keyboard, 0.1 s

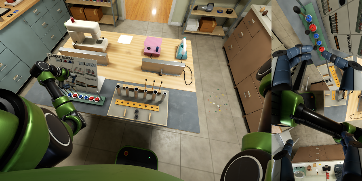R 373 182 66, 0 100 0, 18 0 98, 126, tips 0 -75 146, 12 74 147, -12 74 147. L -473 706 476, 0 100 0, 62 1 79, 22, tips 0 21 129, 12 -18 130, -12 -20 131. Base. Head 10 59. Camera 1769, 0 86 52, 100 0 0

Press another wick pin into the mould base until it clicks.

L> d19 r6 w3 x1
